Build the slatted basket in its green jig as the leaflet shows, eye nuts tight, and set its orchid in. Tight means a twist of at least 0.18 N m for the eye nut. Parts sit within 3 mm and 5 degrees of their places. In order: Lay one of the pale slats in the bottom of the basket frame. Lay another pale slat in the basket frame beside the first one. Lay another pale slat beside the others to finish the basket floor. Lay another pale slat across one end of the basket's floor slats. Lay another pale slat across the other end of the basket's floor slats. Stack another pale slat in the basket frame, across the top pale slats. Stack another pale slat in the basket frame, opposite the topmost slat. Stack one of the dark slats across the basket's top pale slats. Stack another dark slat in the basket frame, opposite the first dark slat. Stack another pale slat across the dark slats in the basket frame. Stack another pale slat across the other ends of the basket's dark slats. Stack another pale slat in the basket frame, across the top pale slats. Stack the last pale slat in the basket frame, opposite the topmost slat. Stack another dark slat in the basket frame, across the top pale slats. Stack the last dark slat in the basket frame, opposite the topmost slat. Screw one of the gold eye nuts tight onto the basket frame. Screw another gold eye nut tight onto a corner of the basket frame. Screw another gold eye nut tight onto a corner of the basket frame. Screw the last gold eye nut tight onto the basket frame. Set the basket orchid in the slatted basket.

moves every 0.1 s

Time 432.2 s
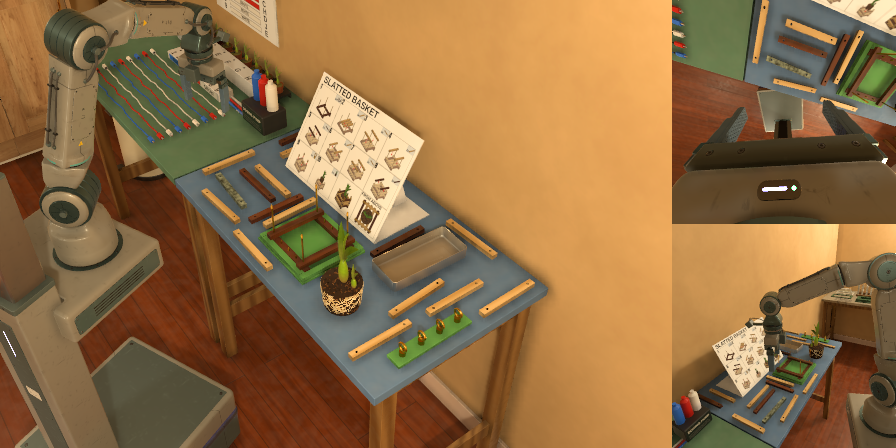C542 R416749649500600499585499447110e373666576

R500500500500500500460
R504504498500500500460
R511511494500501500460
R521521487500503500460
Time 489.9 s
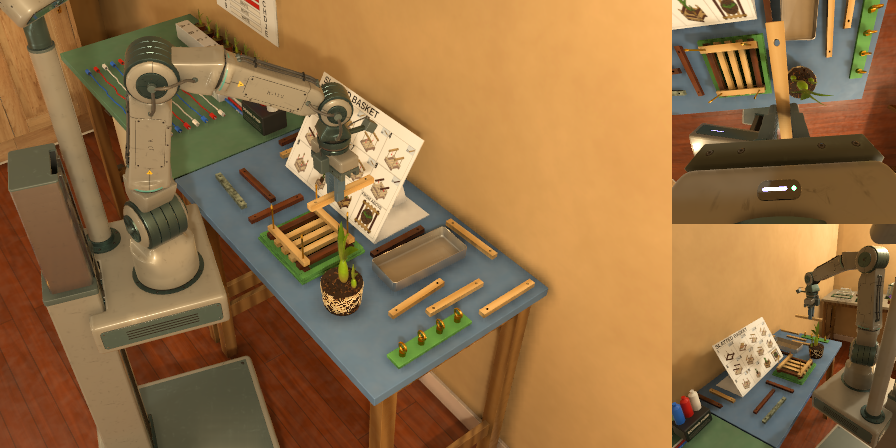C542 R497753561500600499558499419017e417664543

R481543543501499500500e513503495
R484550536e526506486
R487553528e534510485
R491549519e536512488
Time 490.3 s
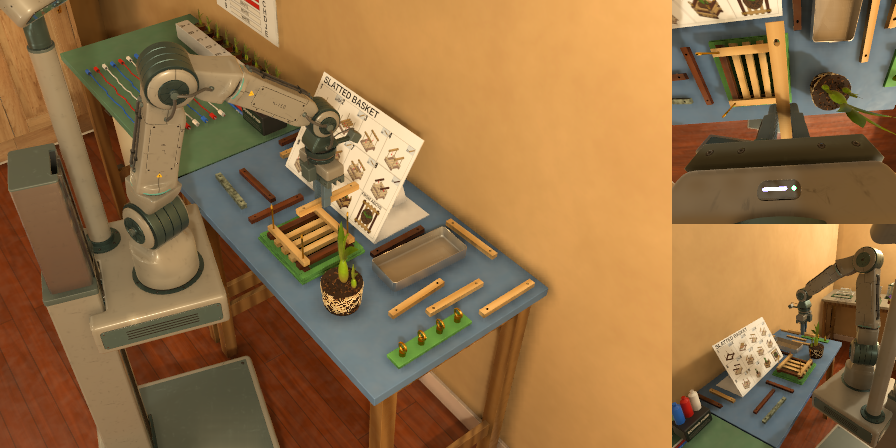C542 R490772576500600499559499419017e427666539

R495542510
R498529504
R499519501
R500509500
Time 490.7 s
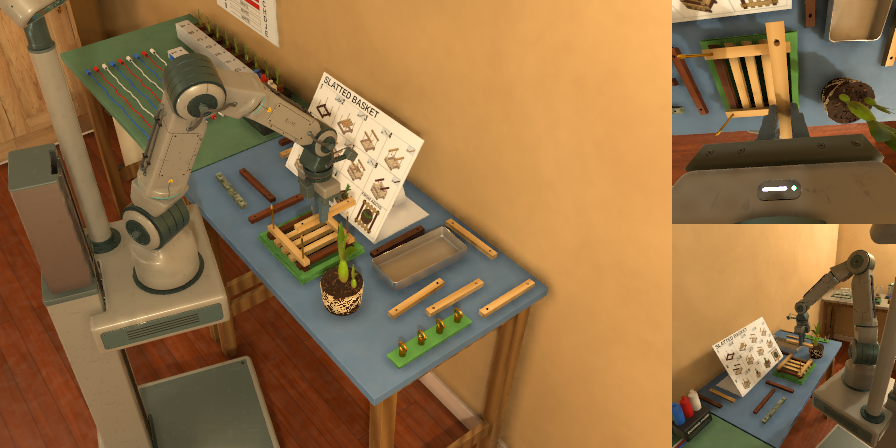C542 R489785579500600500559500419017e437670537

hold
hold
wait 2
R499500499
R499502497500500501500
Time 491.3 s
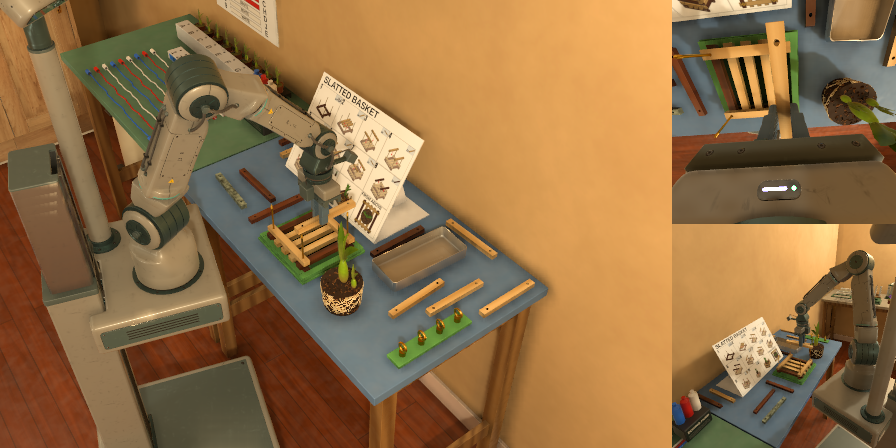C542 R489787579500600500559500419017e437670537

R499506498
R500510499
R499514500
R499518500
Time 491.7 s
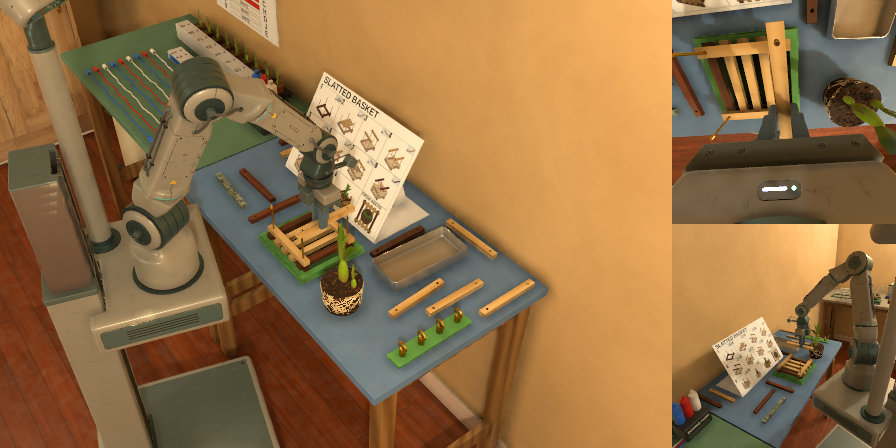C542 R489790578499600500559500419017e440672537

R500526500
R501534500
R500534500
R499529500
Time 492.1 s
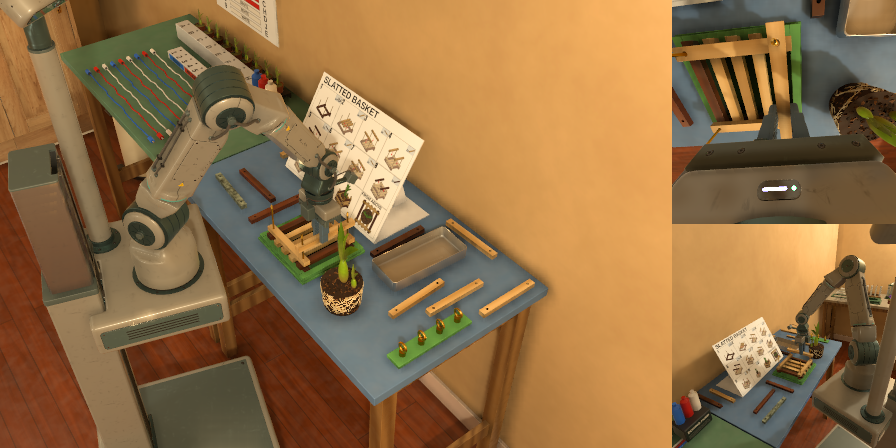C542 R489803578499600500559500419017e450677538

R499521500e517510503
R500514500e512508502
R500507500e506504501
R500502500e502501501
